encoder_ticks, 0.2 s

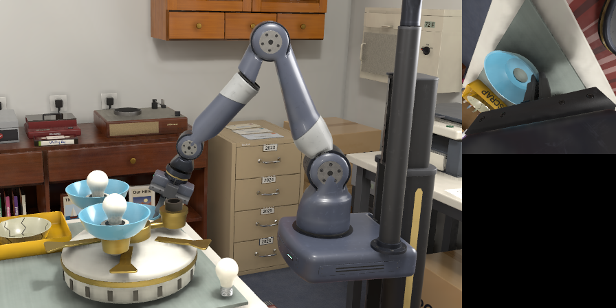R joints 11 31 108 1 18 -92, 501 -85 34, 38 -7 -92, -91 16 -39, 4. Torso joints 412. Base. Camera 609 1423 606, -19 -95 -25, -98 19 2
2174,2406,3272,2059,2255,1002,4,412,0,0,2048

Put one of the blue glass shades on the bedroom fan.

2160,2342,3267,2062,2324,995,0,412,0,0,2048
